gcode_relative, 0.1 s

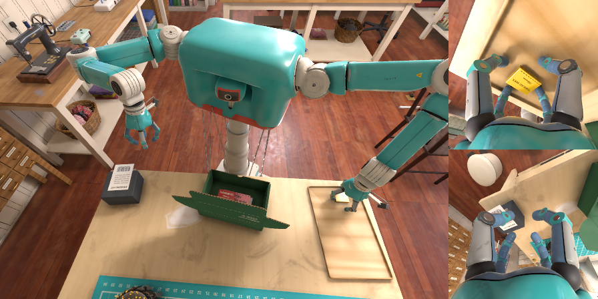R 403 -186 1122, 17 0 -98, 69 71 12, 43, tips 0 -28 123, 28 0 123, 0 28 123, -28 0 123. L 197 536 916, -1 -1 -100, 94 34 -1, 66, tips 0 40 123, 39 0 123, 0 -40 123, -40 0 123. Base. Camera 674 273 1683, -52 -27 -81, -44 90 -2

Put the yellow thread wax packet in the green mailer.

T1 G91 G1 X0.0 Y0.0 Z0.0 A0.0 B0.0 C0.0 S42.7
T2 G91 G1 X0.0 Y0.0 Z0.0 A0.0 B0.0 C0.0 S61.3
T2 M100 (thumb) 0.0 -4.2 -0.1
T2 M100 (index) -4.5 0.0 -0.6
T2 M100 (middle) 0.0 4.3 -0.2
T2 M100 (ring) 3.9 0.0 -0.7
